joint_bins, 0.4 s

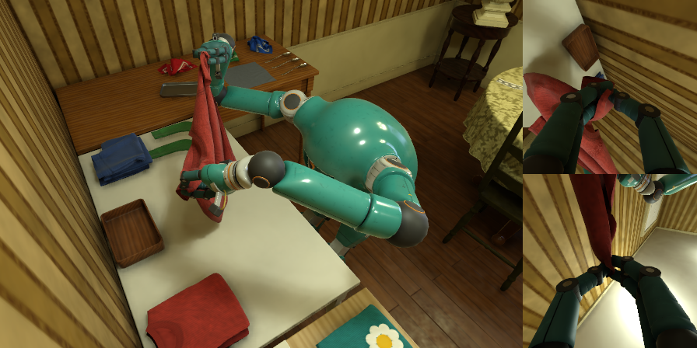R joints 90 71 13 122 84 -49 -63, 454 -156 552, 56 77 30, -81 59 0, 0, tips 0 -7 146, 12 5 147, -12 5 148. L joints 150 74 -87 86 -57 51 14, 638 81 379, 51 -67 -53, 58 -18 79, 0, tips 0 4 145, 12 -4 147, -12 -5 148. Torso joints 314. Base. Camera 764 636 958, -36 -61 -71, -86 51 -1

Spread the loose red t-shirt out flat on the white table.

120 135 126 147 87 123 161 0 128 128 128 128 128 128 128 128 128 140 129 124 124 104 137 124 0 128 128 128 128 128 128 128 128 128 128 128 128 128
